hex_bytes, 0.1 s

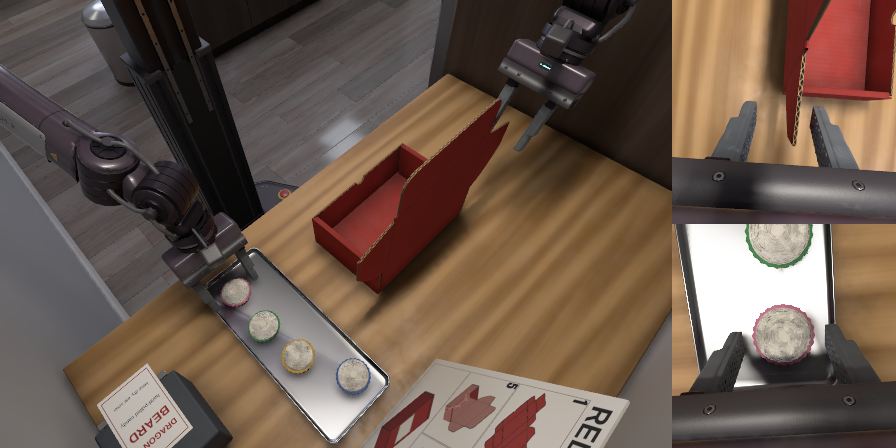R -197 623 288, 22 95 -22, -72 0 -70, 68. L 242 463 464, -36 89 -28, -70 -5 71, 45. Base. Camera 1448, -3 84 55, 100 4 0

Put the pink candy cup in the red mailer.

80080080080080080062B80080080080080080096C800800800
